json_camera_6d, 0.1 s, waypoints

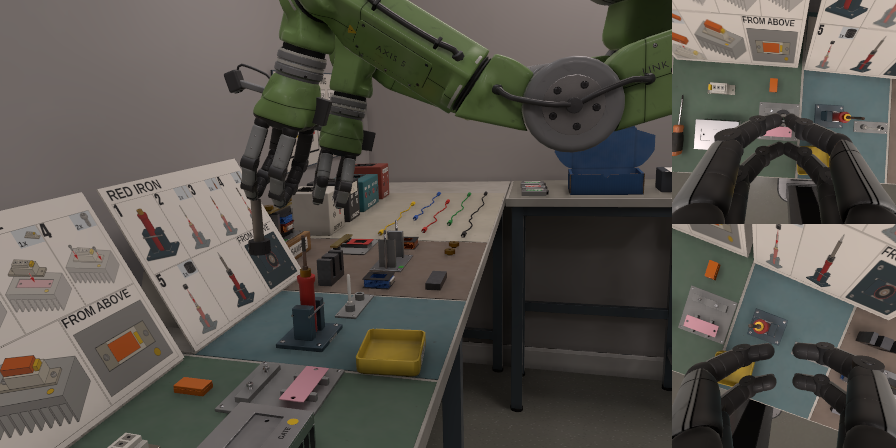R -15 -30 960, -21 96 20, -5 -21 98, 17, tips 18 -17 131, 18 16 130, -18 16 130, -18 -16 130. L -86 -40 744, -26 92 30, 29 -22 93, 1, tips 18 7 147, 18 -9 147, -18 -5 145, -18 5 145. Base. Camera 382, -6 -98 -21
{"right": {"position": [-0.015, -0.030, 0.960], "rotation": [-0.977, -0.191, -0.094, -0.052, -0.214, 0.975], "gripper": 0.017, "thumb": [0.018, -0.017, 0.131], "index": [0.018, 0.016, 0.130], "middle": [-0.018, 0.016, 0.130], "ring": [-0.018, -0.016, 0.130]}, "left": {"position": [-0.086, -0.040, 0.744], "rotation": [-0.919, -0.335, 0.207, 0.291, -0.225, 0.930], "gripper": 0.001, "thumb": [0.018, 0.007, 0.147], "index": [0.018, -0.009, 0.147], "middle": [-0.018, -0.005, 0.145], "ring": [-0.018, 0.005, 0.145]}, "base": [0.000, 0.000, 0.000]}

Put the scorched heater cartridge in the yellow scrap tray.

{"right": {"position": [-0.034, -0.003, 0.924], "rotation": [-0.975, -0.193, -0.110, -0.069, -0.207, 0.976], "gripper": 0.016, "thumb": [0.018, -0.017, 0.131], "index": [0.018, 0.017, 0.131], "middle": [-0.018, 0.017, 0.131], "ring": [-0.018, -0.017, 0.131]}, "left": {"position": [-0.091, -0.033, 0.709], "rotation": [-0.923, -0.331, 0.194, 0.276, -0.221, 0.936], "gripper": 0.000, "thumb": [0.018, -0.007, 0.140], "index": [0.018, 0.013, 0.136], "middle": [-0.018, 0.013, 0.135], "ring": [-0.018, -0.013, 0.136]}, "base": [0.000, 0.000, 0.000]}
